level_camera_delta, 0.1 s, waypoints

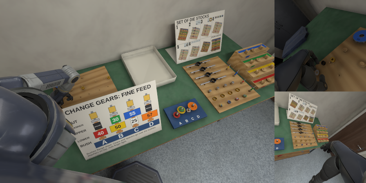R 527 287 134, 0 100 0, 40 0 92, 96, tips 15 -12 123, 21 106 124, 4 106 125, -13 107 122, -28 104 102. L -425 679 388, 1 100 0, 93 -1 36, 21, tips 17 -22 107, 17 -72 107, 6 -43 74, -10 -40 66, -21 -39 60. Base. Head 24 56. Camera 738, 0 83 56, 100 0 0

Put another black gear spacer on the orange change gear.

R500500500 L461512484500486500499t500500500i500500501m500500498r500500500l499499499 B500500500 E497498
